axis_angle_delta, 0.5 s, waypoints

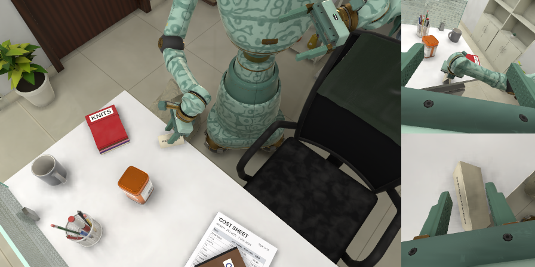R 450 -382 47, 11 -50 -86, -98 -19 -1, 45. L 407 -28 442, 21 -96 -18, -95 -24 18, 110. Camera 986 -267 977, -50 0 -87, 3 100 -2

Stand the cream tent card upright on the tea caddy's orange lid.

right position: 0.0 0.0 0.0; rotation: 0.18 -0.23 -0.96 0.9; gripper: 1.3
left position: 0.0 0.1 0.0
